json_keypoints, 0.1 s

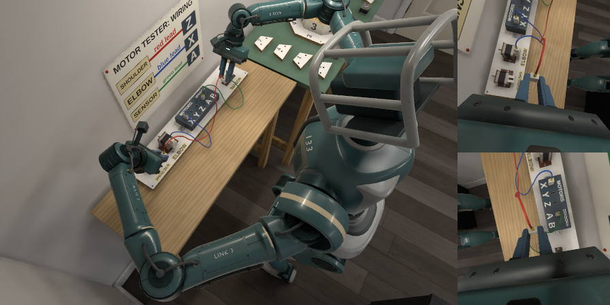R 502 -159 188, 0 42 -91, 100 -2 0, 17. L 496 212 183, -1 -56 -83, -100 3 0, 17. Base. Camera 88 467 1007, 26 -40 -88, -85 -53 0
{"right": {"points": [502.0, -209.4, 297.5, 483.8, -159.0, 188.5, 520.8, -159.6, 188.4]}, "left": {"points": [497.2, 278.5, 282.8, 477.3, 212.1, 183.2, 514.2, 211.0, 183.3]}, "base": [0.0, 0.0, 0.000]}

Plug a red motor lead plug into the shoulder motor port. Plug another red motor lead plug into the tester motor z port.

{"right": {"points": [523.0, -189.4, 287.0, 514.0, -122.3, 187.5, 534.0, -122.4, 187.6]}, "left": {"points": [512.1, 301.5, 264.5, 499.4, 219.7, 177.1, 519.8, 219.1, 177.0]}, "base": [-0.1, 0.0, 0.000]}
